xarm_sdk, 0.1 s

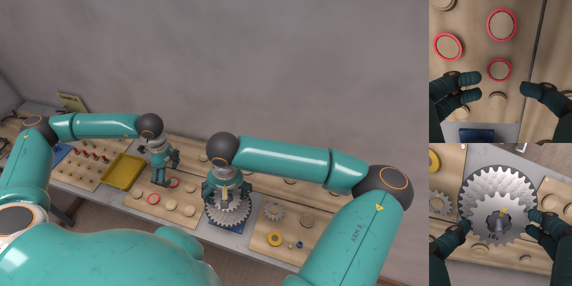R 337 -47 120, 8 7 -99, -37 93 4, 74, tips 0 -48 146, 12 43 147, -12 42 147. L 391 179 52, 0 -1 -100, 100 0 0, 45, tips 0 32 130, 12 -30 131, -12 -30 131. Base. Camera 13 -206 749, 59 31 -74, 36 -93 -10
right.set_servo_cartesian([337.3, -46.9, 120.0, 178.0, 5.7, -158.5])
right.set_gripper_position(497)
right.move_thumb(0.0, -48.5, 145.6)
right.move_index(11.5, 42.9, 146.7)
right.move_middle(-11.5, 41.9, 146.6)
left.set_servo_cartesian([391.3, 179.0, 52.0, 180.0, 0.4, 89.7])
left.set_gripper_position(303)
left.move_thumb(0.0, 31.9, 130.1)
left.move_index(11.5, -30.1, 130.8)
left.move_middle(-11.5, -30.3, 130.8)
base.move(0.0, 0.0, 0.0)

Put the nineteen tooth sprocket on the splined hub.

right.set_servo_cartesian([337.9, -46.9, 117.3, 178.0, 5.7, -156.7])
right.set_gripper_position(399)
right.move_thumb(0.0, -42.8, 145.6)
right.move_index(11.5, 38.2, 146.5)
right.move_middle(-11.5, 37.2, 146.4)
left.set_servo_cartesian([391.1, 179.1, 32.0, 180.5, 0.4, 89.7])
left.set_gripper_position(301)
left.move_index(11.5, -30.2, 130.7)
left.move_middle(-11.5, -30.0, 130.7)
base.move(0.1, -0.2, 0.0)
